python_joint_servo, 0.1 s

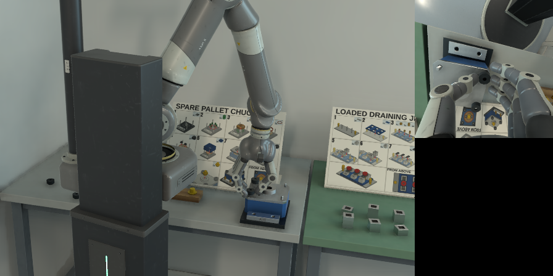R joints 50 22 16 136 -16 31 -149, 344 -191 850, -4 7 -100, -39 92 8, 23, tips 0 -23 175, 30 21 177, 0 24 178, -30 22 178. Torso joints 742. Base. Camera -1125 -732 1575, 85 41 -34, 44 -90 3
arm.servo_j([0.872, 0.382, 0.272, 2.380, -0.286, 0.547, -2.599])
arm.gripper.move(0.023)
arm.move_thumb(0.000, -0.023, 0.175)
arm.move_index(0.030, 0.021, 0.177)
arm.move_middle(0.000, 0.024, 0.178)
arm.move_ring(-0.030, 0.022, 0.178)
torso.move(0.742)
base.move(0.000, 0.000, 0.000)

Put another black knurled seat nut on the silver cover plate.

arm.servo_j([0.827, 0.361, 0.194, 2.403, -0.139, 0.506, -2.269])
arm.gripper.move(0.009)
arm.move_thumb(0.000, -0.021, 0.174)
arm.move_index(0.030, 0.022, 0.177)
arm.move_middle(0.000, 0.020, 0.177)
arm.move_ring(-0.030, 0.021, 0.178)
